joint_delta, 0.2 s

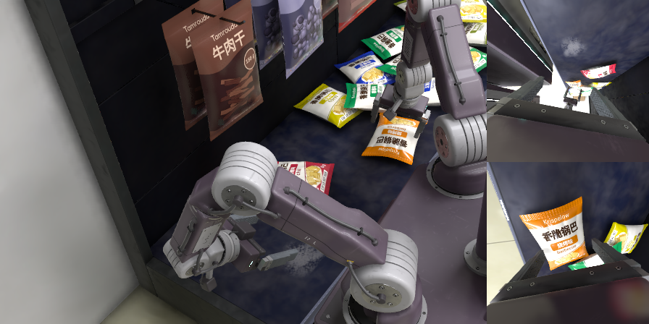R joints 46 38 131 -4 -12 41, 332 -461 77, 28 -27 -92, 96 16 25, 110. L joints 20 41 112 49 71 12, 360 98 186, -13 -81 -57, 94 -28 18, 110. Torso joints 25. Camera -233 818 1255, 49 -56 -67, -82 -55 -14

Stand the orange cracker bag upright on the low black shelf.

R503541484510474492500
